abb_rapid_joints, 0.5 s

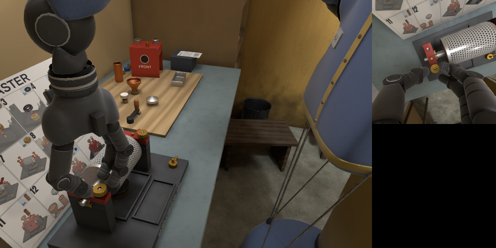R joints 123 -19 -115 85 -56 34 -43, 623 379 959, 0 0 -100, -48 -87 0, 21, tips 0 -23 176, 15 21 178, -15 21 178. Torso joints 605. Camera 420 673 1293, 13 -83 -55, -98 -18 3
MoveAbsJ [123.3,-18.9,-115.2,85.2,-55.5,33.7,-43.5], vmax, fine, tool0;
g_MoveTo 21.4;
Set_thumb [0.0,-22.7,176.4];
Set_index [15.2,21.1,177.6];
Set_middle [-15.2,21.3,177.8];
Set_torso [605.3];

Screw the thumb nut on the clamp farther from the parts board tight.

MoveAbsJ [123.5,-19.0,-115.4,85.5,-55.0,33.8,-90.7], vmax, fine, tool0;
g_MoveTo 21.6;
Set_thumb [0.0,-22.6,176.1];
Set_index [15.2,21.5,177.6];
Set_middle [-15.2,22.1,178.1];
